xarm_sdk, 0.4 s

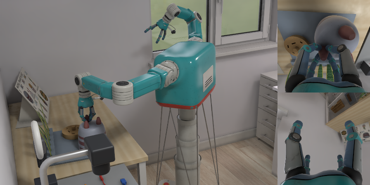R 328 -278 435, 65 1 -76, 53 72 46, 126, tips 0 -73 123, 72 0 123, 0 72 123, -72 0 123. L 362 505 156, 1 1 -100, -100 0 -1, 20, tips 0 16 122, 16 0 122, 0 -17 122, -16 0 122. Base. Camera -674 1853 920, 44 -82 -35, -89 -46 -5
right.set_servo_cartesian([327.9, -277.9, 434.5, 149.1, 27.1, 128.4])
right.set_gripper_position(850)
right.move_thumb(0.0, -72.6, 123.2)
right.move_index(72.4, 0.0, 123.2)
right.move_middle(0.0, 72.4, 123.3)
right.move_ring(-72.5, 0.0, 123.2)
left.set_servo_cartesian([362.2, 505.0, 156.4, -179.7, 0.7, -90.1])
left.set_gripper_position(132)
left.move_thumb(0.0, 15.7, 121.7)
left.move_index(16.5, 0.0, 122.1)
left.move_middle(0.0, -17.3, 122.2)
left.move_ring(-16.5, 0.0, 122.2)
base.move(0.0, 0.0, 0.0)

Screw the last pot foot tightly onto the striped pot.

right.set_servo_cartesian([328.8, -277.8, 434.3, 149.1, 27.1, 128.4])
right.move_thumb(0.0, -72.5, 123.2)
right.move_index(72.3, 0.0, 123.3)
right.move_middle(0.0, 72.3, 123.3)
right.move_ring(-72.3, 0.0, 123.3)
left.set_servo_cartesian([363.1, 504.3, 155.2, -180.2, 0.9, -134.2])
left.set_gripper_position(35)
left.move_thumb(0.0, 0.7, 112.9)
left.move_index(-6.5, 2.0, 109.1)
left.move_middle(-2.0, 5.5, 109.2)
left.move_ring(7.6, 2.0, 108.2)
base.move(0.1, 0.0, 0.0)
